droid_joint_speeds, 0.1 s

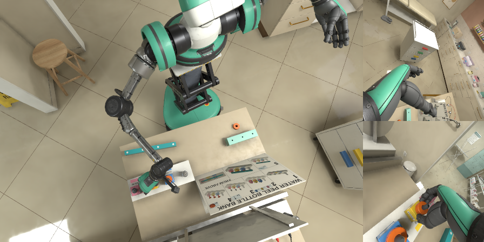R joints 44 60 -37 88 30 -97 89, 517 -496 117, 1 0 -100, 22 -98 0, 30, tips 14 24 124, 25 70 125, 5 69 124, -10 42 56, -22 42 51. L joints 52 117 3 133 -84 76 -26, 385 316 544, 86 -39 -34, -22 -87 44, 96, tips 15 12 123, 21 -106 124, 4 -106 125, -13 -107 122, -28 -104 102. Torso joints 295. Base. Camera 543 -348 1110, -24 12 -96, 45 89 0

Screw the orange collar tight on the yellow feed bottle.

[-0.30, 0.83, -0.08, 0.39, 0.89, 1.49, -1.30, 0.66, -0.005, -0.014, 0.002, 0.000, 0.009, 0.001, 0.000, 0.009, 0.000, 0.000, 0.000, 0.000, 0.000, 0.000, 0.000, -0.02, 0.00, 0.02, -0.03, 0.01, 0.00, -0.02, 0.00, 0.000, 0.000, 0.000, 0.000, 0.000, 0.000, 0.000, 0.000, 0.000, 0.000, 0.000, 0.000, 0.000, 0.000, 0.000, -0.009, 0.000, 0.000, 0.00]
